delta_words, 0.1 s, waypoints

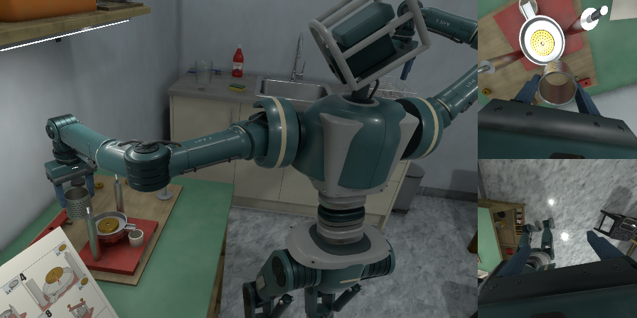R 543 242 1100, 0 100 0, 97 0 25, 110. L -403 558 717, -1 100 0, -66 -1 -75, 66. Base. Camera 1533, 4 49 87, 100 -8 0

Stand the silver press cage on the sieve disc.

R right 0 L right 50 cw 1 close 9 B500500500
